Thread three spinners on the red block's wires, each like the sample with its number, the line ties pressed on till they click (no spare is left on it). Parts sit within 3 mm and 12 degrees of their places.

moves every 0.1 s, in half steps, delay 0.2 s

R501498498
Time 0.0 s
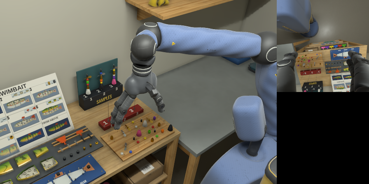C536 R508671445500600500412500453152t500408677i515590678m485590678e618619482

hold
R503494499
R503482499e500484500
R501466498e501466498
R502452496e498456504
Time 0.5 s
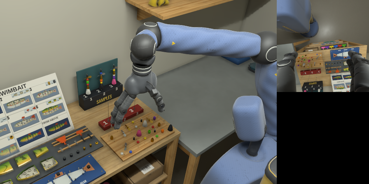C536 R508670445500600500412500453152t500408677i515590678m485590678e618620483

R502444496e496460513
R501448498e497460510
R501458498e500460500
R502460496e498460499
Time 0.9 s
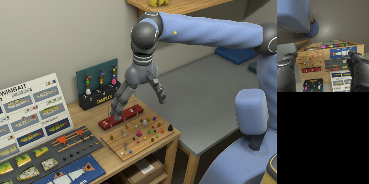C536 R508659445500600500412500453152t500408677i515590678m485590678e618612484

R502458496e498460499
R503458499e500458500
R503460499e501458498
R501466498e501458489
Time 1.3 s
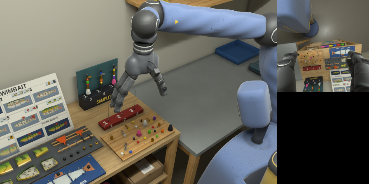C536 R508651445500600500412500453152t500408677i515590678m485590678e618603484

R502482496e503470486
R502494496
hold
hold
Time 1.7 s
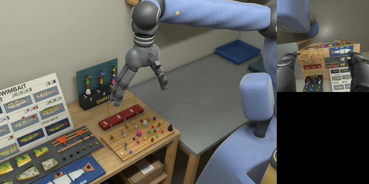C536 R508646444500600500412500453152t500408677i515590678m485590678e618594482

hold
hold
B497504502
B491513505
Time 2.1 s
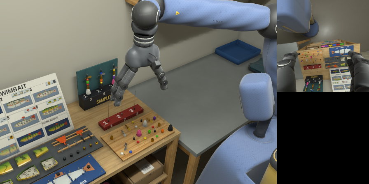C536 R508646445500600500412500453152t500408677i515590678m485590678e618595482

B483524509
B475534513
B469543517
B466548519
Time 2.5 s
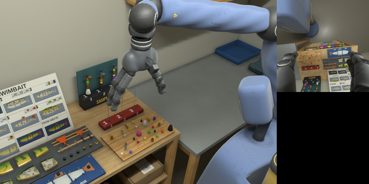C536 R504645435500600500413500451152t500408677i515590678m485590678e615595476

B464550520
B464549520
B467546518
B472539515
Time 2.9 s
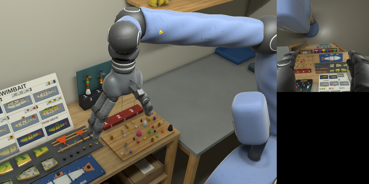C536 R493646405500600500416500446152t500408677i515590678m485590678e602595454

B479529512
B486519508
hold
hold
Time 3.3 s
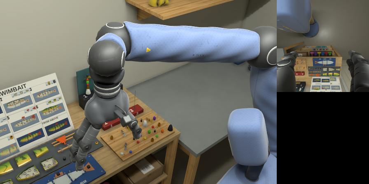C536 R486646382500600501418501443152t500408677i515590678m485590678e592595434

hold
hold
hold
hold
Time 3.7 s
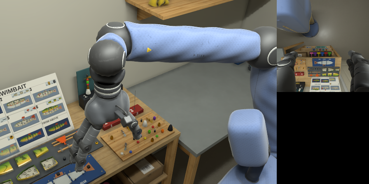C536 R486645382500600500418500443152t500408677i515590678m485590678e591594432

hold
hold
hold
R501498498500502500500
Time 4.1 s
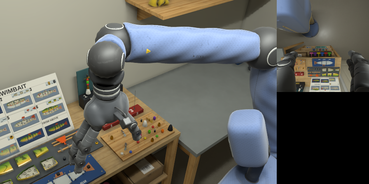C536 R486646381500600500418500443152t500408677i515590678m485590678e591595432

R501498498500504500500
R500498500498508499500
R501498503498514499500
R500498504496518498500
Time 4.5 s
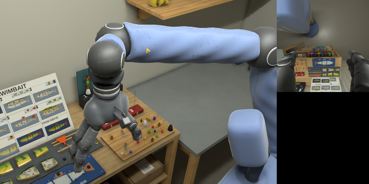C536 R486646381500600500417500445152t500408677i515590678m485590678e591595432

R500498504496522500500
R497500505494528499500
R497498505495532497500
R496498509493536496500
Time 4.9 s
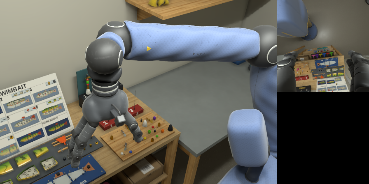C536 R485646383501600497410500457152t500408677i515590678m485590678e592594434

R494498513493540496500
R493498514493544496500
R491500513491548496500
R489500517492554494500
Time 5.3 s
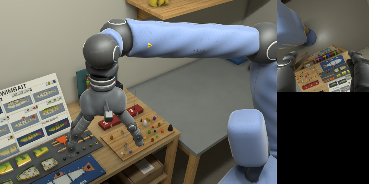C536 R484646385503600492401501485152t500408677i515590678m485590678e593594438

R487500521490558493500e501502530
R485500521490560493500
R483502525491562491500
R483504530490566488500
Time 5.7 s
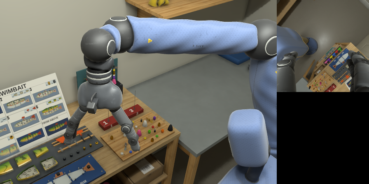C536 R481646389502599484403507525152t500408677i515590678m485590678e594594444

R481504533490568488500
R479504538490572488500
R478508540489576486500
R478510545489578486500
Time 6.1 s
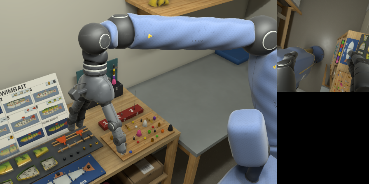C536 R477647396501597475428518567152t500408677i515590678m485590678e595594451

R477512551490578484500
R476514553488578483500
R475516559489582481500
R477520564490584479500
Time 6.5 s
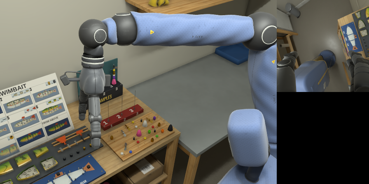C536 R471650406497595468480531593152t500408677i515590678m485590678e597594459

R479522565490584479500
R480524571490584479500e514504534
R483528574490584479500e513504531
R485532580489586477500e513506536
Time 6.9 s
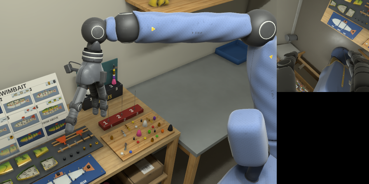C536 R466654421490593464543537582152t500408677i515590678m485590678e600596469

R490536582490586475500
R494536584490584475500
R497540586489584477500
R501544588492584476500
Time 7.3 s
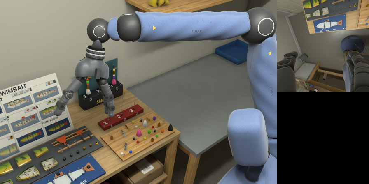C536 R463662439483592464589530535152t500408677i515590678m485590678e603597478

R507542589492584476500
R512546589492584476500
R516548589494582477500
R520550586494578477500
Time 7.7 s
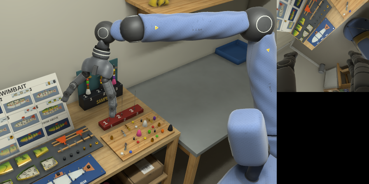C536 R463670456479592468597515481152t500408677i515590678m485590678e606600487

R525548584496576478500
R530548582496576478500
R535548578496574478500
R536546576497570479500
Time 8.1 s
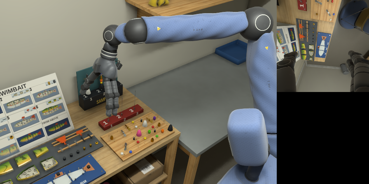C536 R468682479477594476565496424152t500408677i515590678m485590678e609603496

R540546572499566479500
R543544566501564480500
R545540563500562482500
R543538557502558483500
